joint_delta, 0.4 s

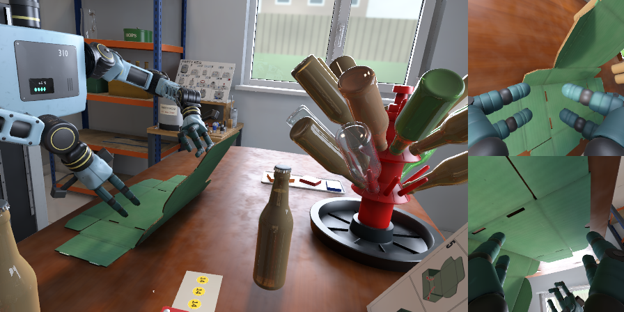R joints 89 66 -117 132 -106 32 97, 368 -89 805, 17 59 -79, -88 46 15, 107, tips 18 -62 131, 19 62 131, -19 62 131, -19 -62 131. L joints 40 69 -54 120 -102 40 -53, 491 154 863, 45 -59 -67, -24 -80 55, 34, tips 19 25 109, 19 -25 109, -19 -25 109, -19 25 109. Torso joints 621. Base. Camera 811 -697 1136, -23 93 -29, 96 26 7

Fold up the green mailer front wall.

R523314563417465717926501t500499500i500500500m500500500r500500500 L500501500500501499499499t500499499i500500500m500500500r500500499 B500500500
